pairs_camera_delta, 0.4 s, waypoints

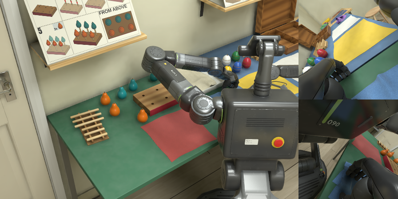R 469 67 1627, -8 81 58, -82 28 -51, 46, tips 15 20 124, 21 80 125, 4 81 125, -13 81 122, -28 83 109. L 418 -50 1771, 8 74 66, -81 43 -39, 58, tips 14 -7 125, 21 -80 125, 4 -81 125, -13 -81 122, -27 -83 109. Base. Camera 1083, 0 -78 -62

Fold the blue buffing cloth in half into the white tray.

R: position x=+10 y=-2 z=+8 rotation rx=-0.3 ry=+0.3 rz=-0.5 grip=+12 thumb thumb_x=-1 thumb_y=-12 thumb_z=+1 index index_x=+0 index_y=+1 index_z=+0 middle middle_x=+0 middle_y=+0 middle_z=+0 ring ring_x=+0 ring_y=-1 ring_z=+0 little little_x=+0 little_y=+0 little_z=+0 | L: position x=+9 y=-2 z=+9 rotation rx=-0.3 ry=+0.4 rz=+0.3 grip=-11 thumb thumb_x=+1 thumb_y=-11 thumb_z=+0 index index_x=+0 index_y=+0 index_z=+0 middle middle_x=+0 middle_y=-1 middle_z=+0 little little_x=-1 little_y=+1 little_z=+0 | base forward=+0 left=+0 turn_left=+0.0
